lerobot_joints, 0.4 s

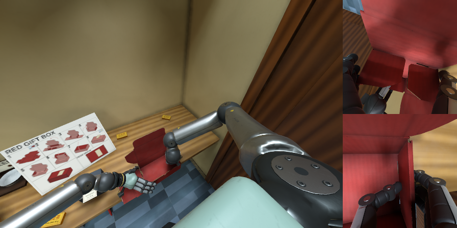R joints 69 43 -108 110 -68 -49 -119, 459 -260 808, 33 -23 -92, 4 -97 25, 3, tips 0 -4 138, 23 20 148, 0 17 148, -23 15 147. L joints 55 31 -94 93 -32 -2 -29, 446 -55 810, 0 -69 -73, 97 19 -18, 126, tips 0 86 138, 23 -85 140, 0 -85 140, -23 -85 140. Torso joints 813. Base. Camera 127 -42 1548, 64 -39 -66, -52 -86 0
{"right_j1.pos": 68.6, "right_j2.pos": 43.5, "right_j3.pos": -108.0, "right_j4.pos": 110.0, "right_j5.pos": -67.8, "right_j6.pos": -48.9, "right_j7.pos": -119.3, "right_grip.pos": 3, "right_thumb_x.pos": 0.0, "right_thumb_y.pos": -3.8, "right_thumb_z.pos": 138.0, "right_index_x.pos": 23.0, "right_index_y.pos": 19.6, "right_index_z.pos": 147.6, "right_middle_x.pos": 0.0, "right_middle_y.pos": 17.2, "right_middle_z.pos": 147.8, "right_ring_x.pos": -23.0, "right_ring_y.pos": 15.2, "right_ring_z.pos": 146.7, "left_j1.pos": 54.9, "left_j2.pos": 31.3, "left_j3.pos": -94.4, "left_j4.pos": 92.6, "left_j5.pos": -31.9, "left_j6.pos": -2.4, "left_j7.pos": -29.3, "left_grip.pos": 100, "left_thumb_x.pos": 0.0, "left_thumb_y.pos": 86.3, "left_thumb_z.pos": 138.4, "left_index_x.pos": 23.0, "left_index_y.pos": -85.0, "left_index_z.pos": 140.0, "left_middle_x.pos": 0.0, "left_middle_y.pos": -84.7, "left_middle_z.pos": 140.0, "left_ring_x.pos": -23.0, "left_ring_y.pos": -85.0, "left_ring_z.pos": 139.9, "t1.pos": 812.8, "forward.pos": 0.0, "left.pos": 0.0, "turn_left.pos": 0.0}

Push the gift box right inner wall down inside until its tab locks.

{"right_j1.pos": 69.2, "right_j2.pos": 54.8, "right_j3.pos": -108.2, "right_j4.pos": 117.9, "right_j5.pos": -50.8, "right_j6.pos": -49.3, "right_j7.pos": -132.3, "right_grip.pos": 6, "right_thumb_x.pos": 0.0, "right_thumb_y.pos": -7.1, "right_thumb_z.pos": 137.8, "right_index_x.pos": 23.0, "right_index_y.pos": 22.8, "right_index_z.pos": 146.9, "right_middle_x.pos": 0.0, "right_middle_y.pos": 20.4, "right_middle_z.pos": 147.3, "right_ring_x.pos": -23.0, "right_ring_y.pos": 18.9, "right_ring_z.pos": 146.4, "left_j1.pos": 55.1, "left_j2.pos": 31.3, "left_j3.pos": -94.6, "left_j4.pos": 92.2, "left_j5.pos": -32.3, "left_j6.pos": -1.2, "left_j7.pos": -30.1, "left_grip.pos": 100, "left_thumb_x.pos": 0.0, "left_thumb_y.pos": 86.5, "left_thumb_z.pos": 138.8, "left_index_x.pos": 23.0, "left_index_y.pos": -85.1, "left_index_z.pos": 139.9, "left_middle_x.pos": 0.0, "left_middle_y.pos": -84.3, "left_middle_z.pos": 140.4, "left_ring_x.pos": -23.0, "left_ring_y.pos": -84.9, "left_ring_z.pos": 140.0, "t1.pos": 813.3, "forward.pos": 0.0, "left.pos": -0.1, "turn_left.pos": 0.0}
